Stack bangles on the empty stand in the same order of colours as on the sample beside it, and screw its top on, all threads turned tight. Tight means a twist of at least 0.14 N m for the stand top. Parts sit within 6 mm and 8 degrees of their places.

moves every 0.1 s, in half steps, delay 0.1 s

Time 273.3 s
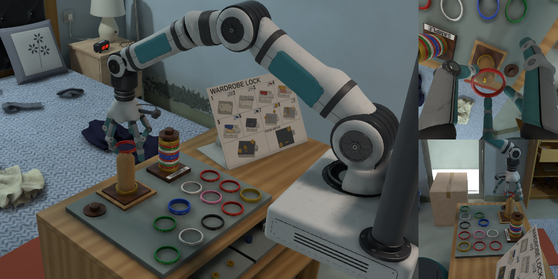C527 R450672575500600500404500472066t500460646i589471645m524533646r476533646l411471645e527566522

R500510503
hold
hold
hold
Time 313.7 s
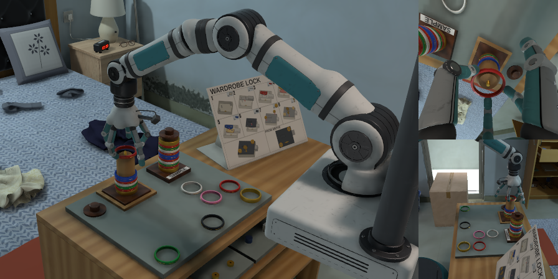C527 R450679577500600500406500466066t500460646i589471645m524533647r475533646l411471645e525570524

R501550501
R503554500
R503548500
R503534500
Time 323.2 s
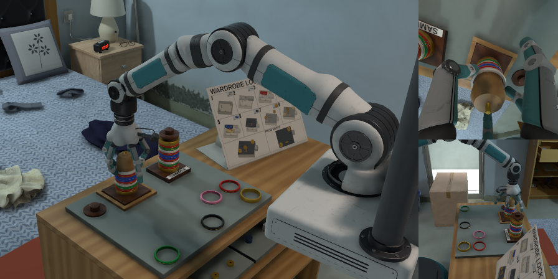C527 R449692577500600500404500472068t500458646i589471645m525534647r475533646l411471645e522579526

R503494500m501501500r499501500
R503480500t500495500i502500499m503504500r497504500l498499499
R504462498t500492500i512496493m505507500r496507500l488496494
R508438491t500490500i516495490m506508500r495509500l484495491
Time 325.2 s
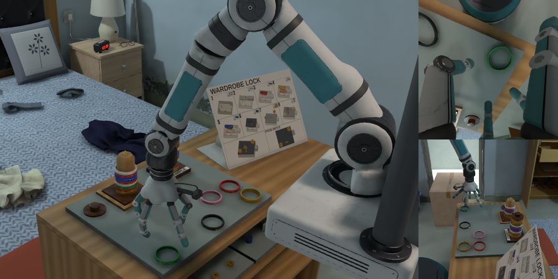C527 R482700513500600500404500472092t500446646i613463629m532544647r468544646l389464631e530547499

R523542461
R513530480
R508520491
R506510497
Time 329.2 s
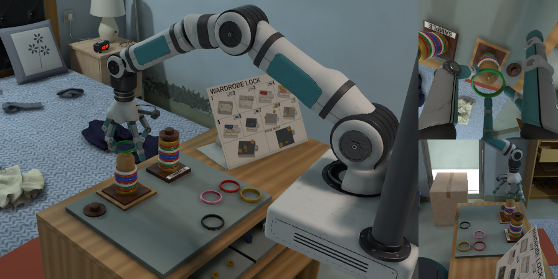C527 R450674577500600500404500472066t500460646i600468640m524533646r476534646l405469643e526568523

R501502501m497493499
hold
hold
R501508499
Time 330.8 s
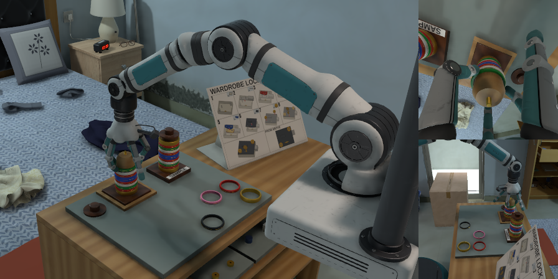C527 R449689577500600500404500472066t500460646i600468640m524533647r475533647l405469643e523577525

Rt500504499m498497499r502497499l498499499
R503500500t500501500m500499500r501500500l499500500
Rt500499500m500501500r500501500
Rm501501500r499501500
Rt500499500
Rt500499500i501500499m501501500r499501500l498499499
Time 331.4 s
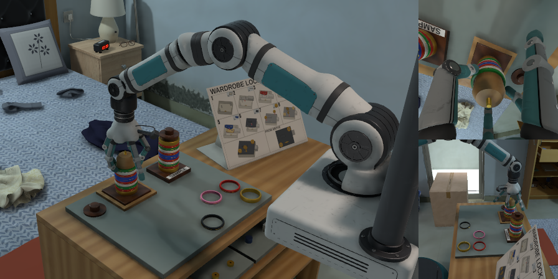C527 R449690577500600500404500472069t500458646i600468640m525534647r475535647l406470644e523577526

R503488500t500495500i503499498m503504500r497504500l495498496
R503472500t500492500i508497494m505507500r496506500l490497493
R511450502500496500500t500489500i508497493m506509500r494508500l486495490
R528432505500492500500l487496490
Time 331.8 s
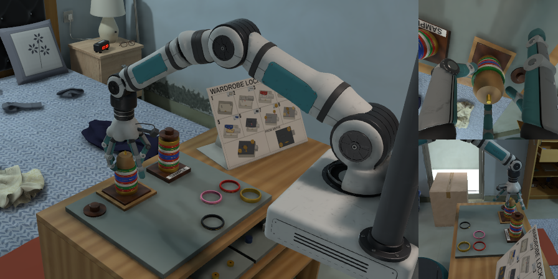C527 R449687577500600500404500472078t500453646i603467638m528538647r472538647l402468641e523576525

R553430508500488500500i504499497
R578444513500484500500l496499496
R593460518500482500500l497499497
R598474518499482499500i504499497l497499497
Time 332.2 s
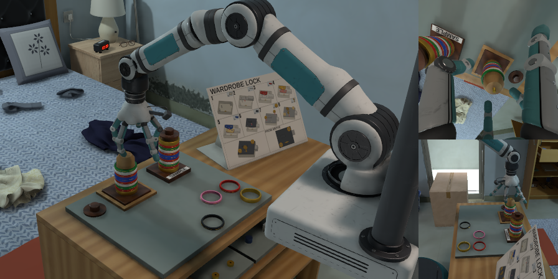C527 R460673579500600500407500463092t500446646i606465635m532544647r468543647l390464632e531561524

R601486517499482499500i504499497
R601498517500482500500i504499496
R601506517500482500500i503499497l497499497
R601514517500482497500i504499496l497499497
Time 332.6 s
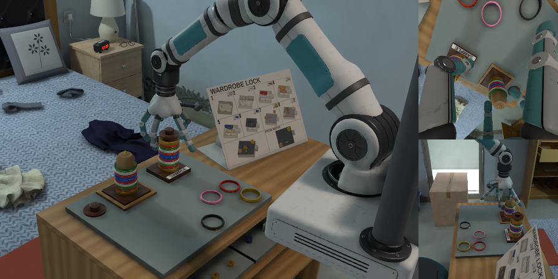C527 R482670583499600500413499450093t500446646i610465632m532544647r468544647l389464631e543550524

R600524516500484497500i504499496
R595532515500484500500
R591540516500482500500i504498496
R590548515500482500500
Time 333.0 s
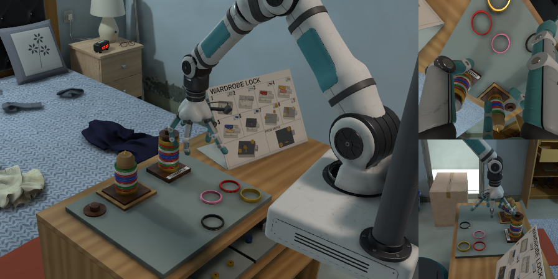C527 R503676586500600500421500439093t500446646i610465632m532544647r468544647l389464631e552546527

R584556512500482500500i503499497
R578562513501482499500i501500499
R570570510501484499500
R560576509500484500500
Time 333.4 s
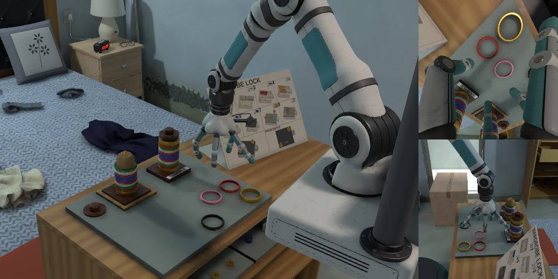C527 R522688590500600500430500428093t500446646i612464630m532544647r468544647l389464631e557548533

R546572507500486500500
R530562503501488499500
R516548501
R508532500i502499498
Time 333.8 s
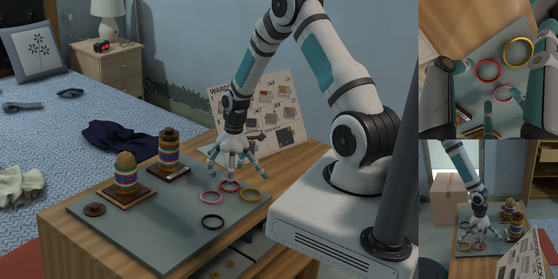C527 R532704592500600499438500421093t500446646i612464631m532544647r468544647l389464631e558556542

R503516500501500501500
R501506499
Ri500500499
hold
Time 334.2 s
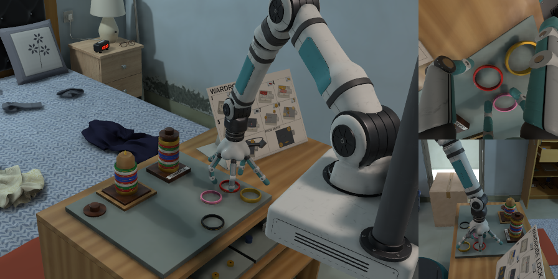C527 R533709592500600500439500421093t500446646i613463629m532544647r468544647l389464631e557560544

hold
hold
Ri502499498
R500498497i502499498
hold
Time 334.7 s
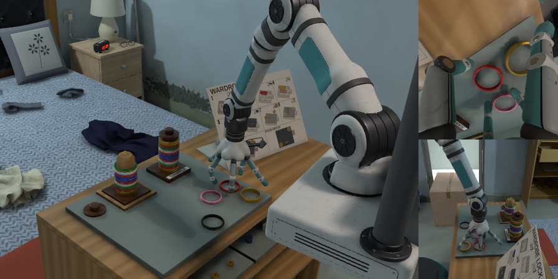C527 R533709592500600500439500421093t500446646i609465633m532544647r468544647l389464631e557560544

Ri504499496
hold
Ri503499498
R501500499t500502500i504499496m499498500r501499500l499499499
R503514500t500505500m497496500r503496500
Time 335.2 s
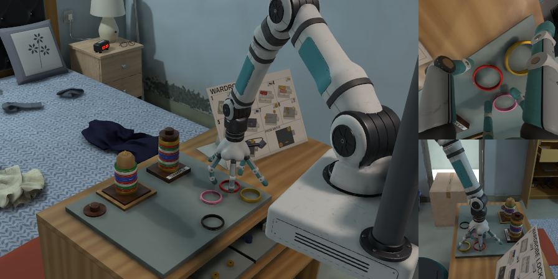C527 R533709592500600500439500421093t500446646i610464632m532544647r468544647l389464631e557560544

R501528501t500508500m495493500r505493500
R501528501t500510500m494491500r507491500l499500499
R500516500t500511500m493490500r507491500
R501506499t500502499m499498499r502498499
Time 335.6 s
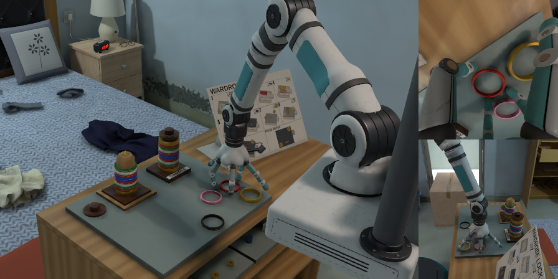C527 R533715592500600500439500421075t500455647i612464629m527537647r473537647l388463630e556563546

Rt500505499i497501503m496495499r504495499l501500501
Rt500508498i495502505m494492498r506492498l504501503
R503496500t500509498i494502505m493492498l506502505
R501480499i494502505l506502505
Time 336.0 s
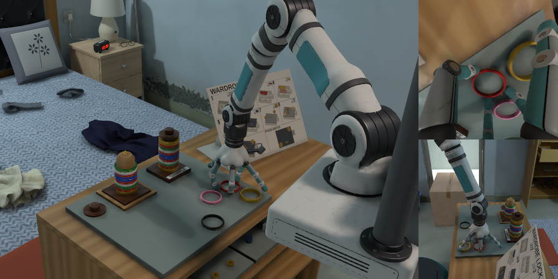C527 R533715592499600500439499421066t500460646i610465632m525534646r475534646l392465633e556564546

R497458497t500508498i494502505m495494498l506502505
R488430495i494502505r506494498l506502505
R476410494i494502504l506502504
R461402492i494502504l503501502
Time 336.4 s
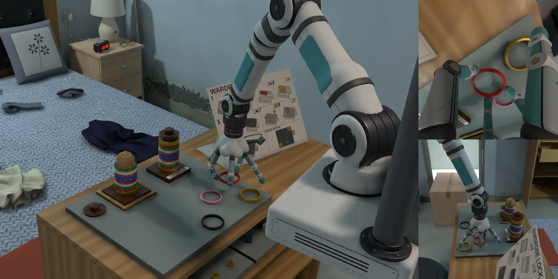C527 R531703592500600500439500421066t500460646i602467638m525533646r475533647l398467639e557558542

R450406489i494502504
R436414487i494502504
R426424486
R419434485
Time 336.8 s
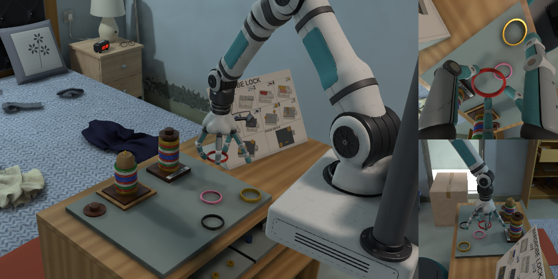C527 R518684589500600500439500421066t500460646i595469643m525533646r475533647l403468642e557547532

R412442483
R406452481
R403460481
R400470481
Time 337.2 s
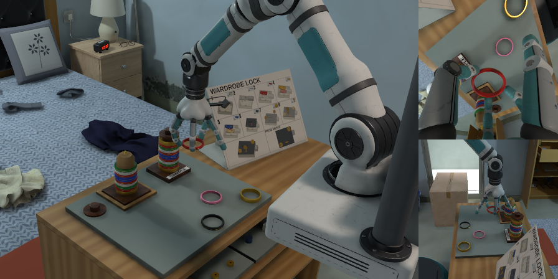C527 R498672585500600500439500421066t500460646i594470644m525533646r475533647l403468642e551545525

R397478481
R397488481
R397496481
R399504480
